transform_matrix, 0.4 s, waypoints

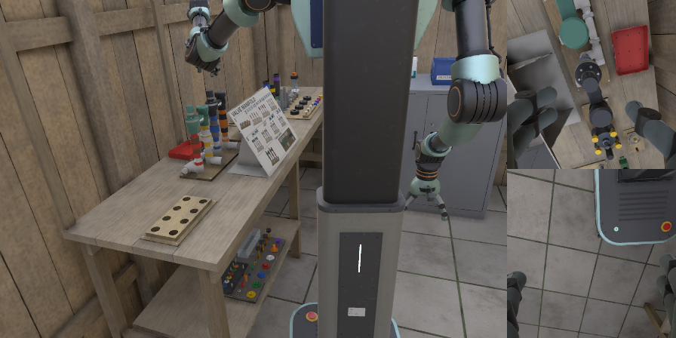R 120 -235 750, 0 0 -100, 0 100 0, 126, tips 0 -75 146, 12 74 147, -12 74 147. L 548 524 1179, 8 5 -100, 56 82 9, 67, tips 0 43 146, 12 -42 147, -12 -42 147. Base. Camera -932 138 1451, 89 14 -43, 11 -99 -8
right matrix: -1.000 -0.002 -0.001 0.120 -0.002 1.000 0.001 -0.235 0.001 0.001 -1.000 0.750; gripper: 0.126; thumb: 0.000 -0.075 0.146; index: 0.012 0.074 0.147; middle: -0.012 0.074 0.147
left matrix: -0.822 0.564 0.081 0.548 0.569 0.821 0.049 0.524 -0.039 0.086 -0.996 1.179; gripper: 0.067; thumb: 0.000 0.043 0.146; index: 0.012 -0.042 0.147; middle: -0.012 -0.042 0.147
base: 0.000 0.000 0.000

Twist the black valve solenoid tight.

right matrix: -1.000 -0.001 -0.001 0.119 -0.001 1.000 -0.001 -0.235 0.001 -0.001 -1.000 0.750
left matrix: -0.814 0.546 0.198 0.504 0.573 0.811 0.116 0.513 -0.097 0.208 -0.973 1.237; gripper: 0.070; thumb: 0.000 0.044 0.146; index: 0.012 -0.042 0.146; middle: -0.012 -0.043 0.146
